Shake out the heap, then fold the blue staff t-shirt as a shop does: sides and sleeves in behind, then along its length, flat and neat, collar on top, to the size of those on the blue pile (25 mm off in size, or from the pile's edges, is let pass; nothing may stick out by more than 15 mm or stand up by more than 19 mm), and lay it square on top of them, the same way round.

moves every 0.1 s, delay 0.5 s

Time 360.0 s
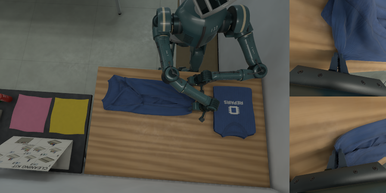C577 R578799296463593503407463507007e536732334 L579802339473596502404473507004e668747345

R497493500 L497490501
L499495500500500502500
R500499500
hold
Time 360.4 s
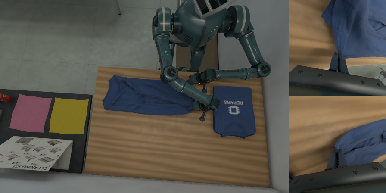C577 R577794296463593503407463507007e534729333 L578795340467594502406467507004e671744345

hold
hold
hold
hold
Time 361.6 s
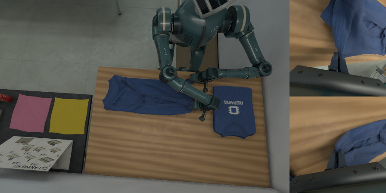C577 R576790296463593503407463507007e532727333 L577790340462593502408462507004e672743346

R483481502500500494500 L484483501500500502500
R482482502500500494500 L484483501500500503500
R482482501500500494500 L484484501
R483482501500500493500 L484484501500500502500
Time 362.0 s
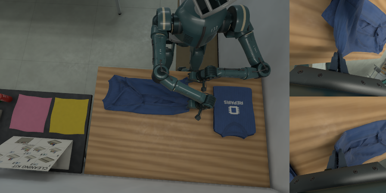C577 R569782297471596502404471507007e520723333 L571783340460592503409460506004e668741343

R483482501500500492500 L484483501
R482482502500500492500 L483483501e483487494
R482482502499500492500 L483483501500500501500
R482482502499500492500 L483483501
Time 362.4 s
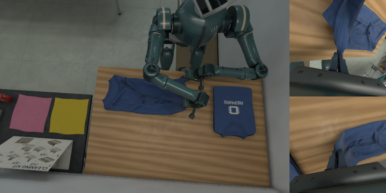C577 R562774298480598501402480507007e508719334 L564776341457590503410457506004e662738341

R482482501500500492500 L483483502500500501500
R481483501500500492500 L482484502501500501500
R480484502500500492500 L482485502501500502500
R480485502500500492500 L482485502
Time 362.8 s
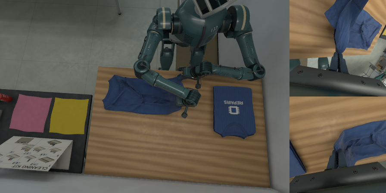C577 R555767298490600501401490507007e496717338 L558770341456590503411455506004e655734338

R480486502500500492500 L481486501
R480487502499500492500 L481488501
R479488502499500492500 L481489502
R479489502500500492500 L480489503
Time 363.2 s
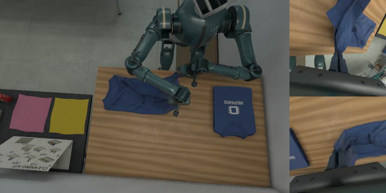C577 R547759299503600500400503507007e485717343 L550762342455589503411455506004e647730336

R478490502500500493500 L479489502
R477490502500500493500 L479490502
R477490502500500493500 L479491502500500499500
R477490502500500493500 L478491502
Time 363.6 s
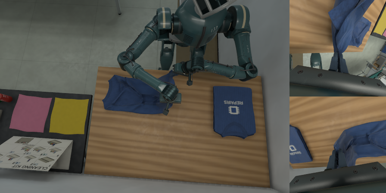C577 R538753300515599499401515507007e475717350 L542756343454588503412453506004e639726336

R476491502500500493500 L477492502499500499500
R476492502499500493500 L477492502
R477493502499500493500 L478493502500500500500
R481495502500500494500 L482495502500500500500
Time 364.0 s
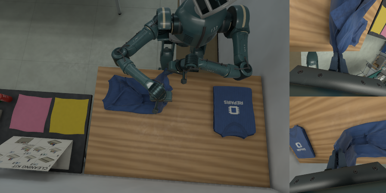C577 R528747301527596498404528507007e468719357 L532751344454589503412454506004e630723336

R485497501500500496500 L487496501500500500500
R493498501500500498500 L493498500
R498499500500500499500
hold
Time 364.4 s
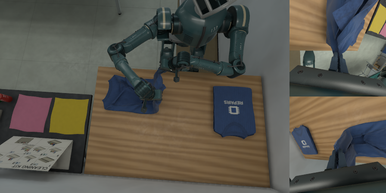C577 R517743302538593497408538507007e462720364 L522747345456590503411455506004e619719338

hold
hold
hold
hold
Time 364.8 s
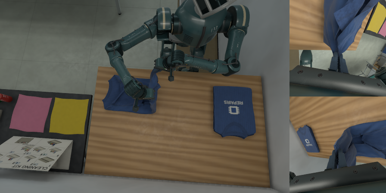C577 R511742303543590497410544507007e459721367 L516746345456590503410456506004e613717340

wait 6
R501500500 L501499500
B500499500
R502500500 L502500500 B500498500
R502500500 L502500500 B500497500
R503500500 L502500500 B500497500
R504500499 L503500500e503496499 B499497500
R504500499 L504500500 B499496500
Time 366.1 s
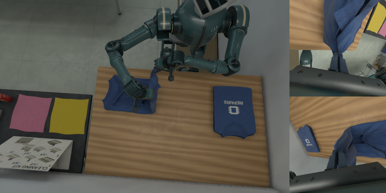C577 R511742303544590497410544506007e459721367 L516746345456590503411456506004e613717340

R504500500 L505500500 B500496500
R504500500 L505501499 B500495500
R506500499 L506500499 B499494500
R506499500 L506499500 B499494500
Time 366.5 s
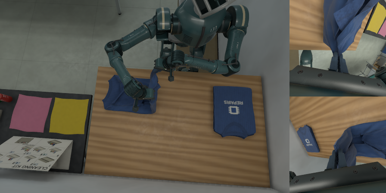C577 R511742303544590497410544506007e458721367 L516745345456590503411456506004e613717340

R506500500 L506500500 B499494500
R508500499 L508500499 B500493500
R508500500 L508500499 B500492500
R508500500 L507500500 B499492499
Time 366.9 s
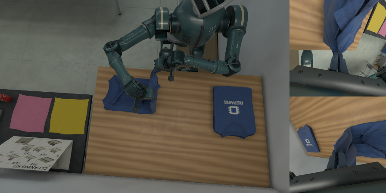C577 R511742302544590497410544507007e457721366 L516746345456590503411456506004e613717339

R509500499 L508500500 B499492499
R510500499 L510499500 B499491500
R509500499 L510500499 B499490500
R509500500 L510500499 B499490500
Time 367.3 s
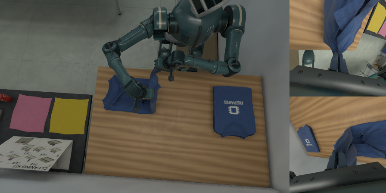C577 R511742302544590497410544506007e455721365 L517745345456590503411456506004e613717339

R511499500e503495497 L510500499 B499490500
R512499499e503496497 L511500499 B499489500
R512499499 L512500499 B499489500
R511500499 L511500500 B499488500
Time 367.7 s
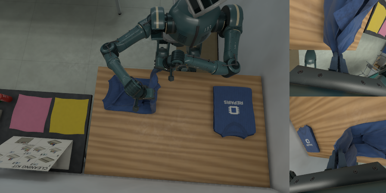C577 R511742302544590497410544507007e452721364 L516745345456590503411456506004e613718338

R513500499 L512500499 B499488500
R513500499 L513500499 B498488500
R513500499 L514500499 B498487499
R513500499 L514500500 B499487499
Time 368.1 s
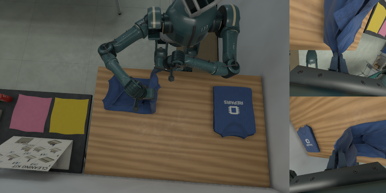C577 R511742303544590497410544507007e449719363 L516745345456590503411456506004e613719338

R513500499 L513500499 B499486500
R515500499 L514500498 B499486500
R515500499 L514500499 B498486500
R515500499 L514500499 B498486500
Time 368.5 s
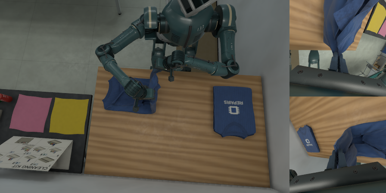C577 R511742302544590497410544507007e446719360 L516745345456590503411456506004e612719337

R515500499 L515500499 B499485500
R515500499 L516500499 B499484500
R515500498 L516500499500500499500e516497502 B498484500
R516499499e508495493 L516500499e515497503 B498484499
